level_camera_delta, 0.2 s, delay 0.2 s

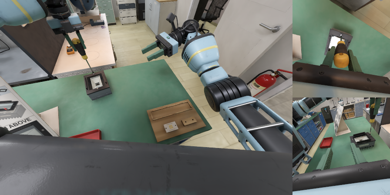R 4 241 403, -88 26 -40, -41 0 91, 50. L -331 250 481, 0 100 -2, 85 1 52, 33. Base. Head 4 55. Camera 488, 0 82 58, 100 0 0

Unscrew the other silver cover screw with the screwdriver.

R500500500500500500500 L497500499500608498467 B500500500 E500499
